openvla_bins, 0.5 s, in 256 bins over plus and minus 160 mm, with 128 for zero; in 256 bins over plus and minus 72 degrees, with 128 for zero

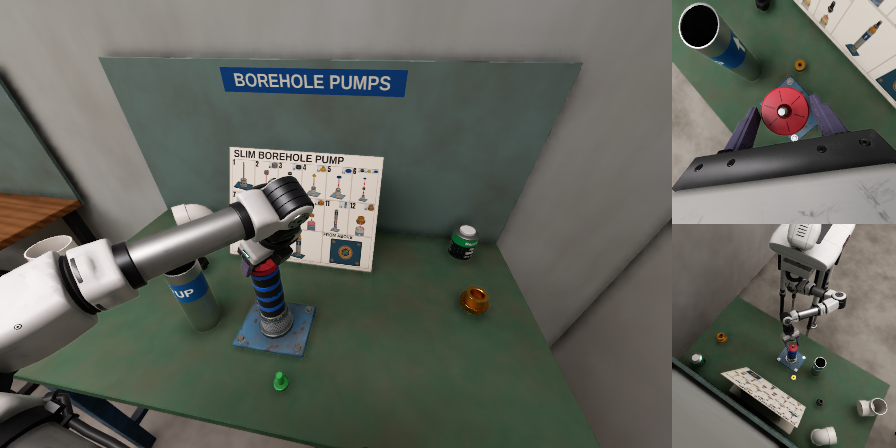R -162 81 563, -39 50 77, 64 -45 62, 70. Base. Head 5 36. Camera 647, 0 -81 -59

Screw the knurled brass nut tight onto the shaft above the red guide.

128 124 125 128 128 128 187 128 128 128 128 128
